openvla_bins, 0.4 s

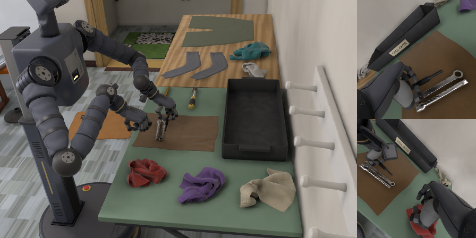R -159 52 1562, 6 83 55, 100 -6 -1, 9, tips 17 30 106, 18 64 108, 7 44 74, -10 40 66, -21 39 60. L -48 6 1776, 6 83 56, -100 1 9, 2, tips 18 -34 107, 19 -56 108, 6 -45 63, -10 -43 56, -22 -41 51. Base. Camera 1019, -6 -83 -55

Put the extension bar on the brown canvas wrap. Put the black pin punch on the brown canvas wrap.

128 128 128 128 128 128 24 128 128 128 128 128 128 128 128 128 128 128 128 128 128 128 128 155 126 128 131 131 0 128 128 128 128 128 128 128 128 128 128 128 128 128 128 128 128 128 128
